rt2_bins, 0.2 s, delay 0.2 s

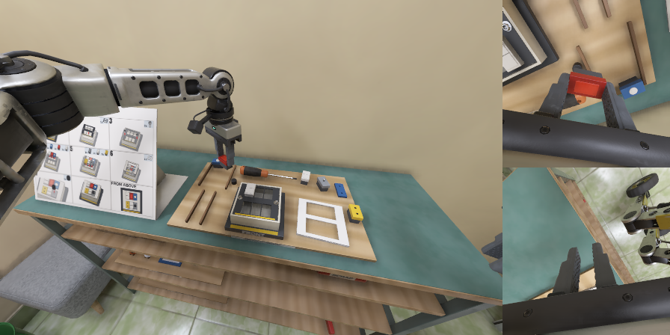R 305 -343 941, 0 0 -100, -94 35 0, 18. L 531 163 917, 1 1 -100, 62 78 1, 43. Base. Camera 125 14 1208, 78 13 -61, 17 -99 0

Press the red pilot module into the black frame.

0 128 128 128 128 128 128 214 112 103 130 129 127 74 179 128 128 128
